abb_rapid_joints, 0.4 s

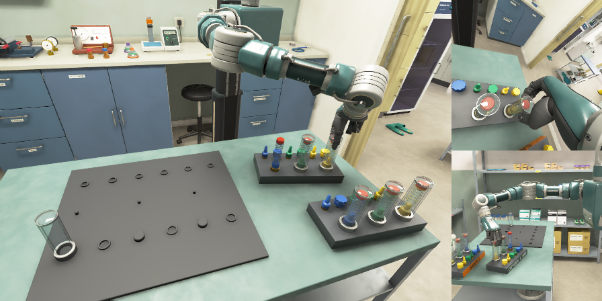R joints 91 18 -98 58 131 -84 -93, 576 5 141, 0 0 -100, -62 78 0, 28, tips 14 24 124, 24 67 125, 6 67 125, -10 40 61, -21 40 55. Torso joints 731. Base. Camera 952 -562 501, -72 39 -57, 45 89 4
MoveAbsJ [90.5,18.4,-97.7,58.3,131.2,-84.1,-92.7], vmax, fine, tool0;
g_MoveTo 28.1;
Set_thumb [13.5,23.8,124.0];
Set_index [24.0,67.0,125.1];
Set_middle [6.4,66.6,124.7];
Set_ring [-9.9,40.4,60.6];
Set_little [-20.9,40.1,55.0];
Set_torso [731.1];
Set_base [0.0,0.0,0.0];

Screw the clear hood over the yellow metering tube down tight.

MoveAbsJ [98.8,32.2,-108.5,85.7,122.1,-45.7,-41.0], vmax, fine, tool0;
g_MoveTo 13.3;
Set_thumb [17.7,44.7,118.1];
Set_index [22.3,57.1,122.3];
Set_middle [5.8,57.3,121.2];
Set_ring [-9.9,41.5,57.2];
Set_little [-21.2,40.8,52.1];
Set_torso [729.7];
Set_base [-0.2,0.0,0.0];
